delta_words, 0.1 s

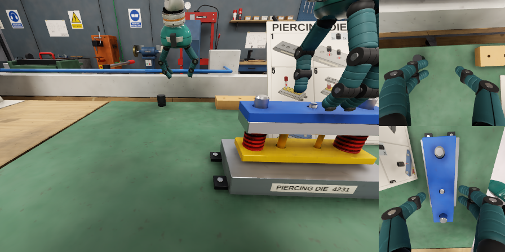R 183 51 225, -1 100 0, -4 0 -100, 64, tips 0 -41 145, 12 40 147, -12 40 147. L -33 71 570, 5 92 39, 99 1 -14, 53, tips 0 35 146, 12 -34 146, -12 -34 147. Base. Head 46 26. Camera 1052, 0 44 90, 100 0 0

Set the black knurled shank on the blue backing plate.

R right 9 up 21 near 3 ccw 1 tipright 1 open 2t500499500i500500500m500501500 L left 31 down 19 away 11 tipnear 10 ccw 9 tipleft 1 open 1t500500500i500500500m500500500 B500500500 E499500
